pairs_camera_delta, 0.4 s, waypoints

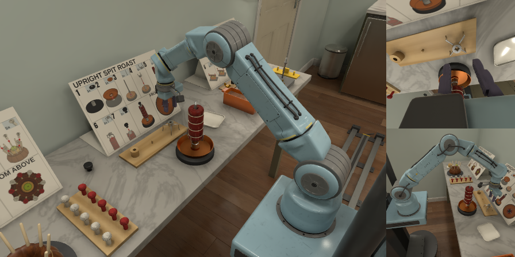R -103 -79 1099, -1 81 59, 63 -45 63, 39. Base. Camera 722, 1 -80 -60

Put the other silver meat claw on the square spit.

position x=+3 y=+58 z=+47 rotation rx=+0.2 ry=-0.5 rz=-0.1
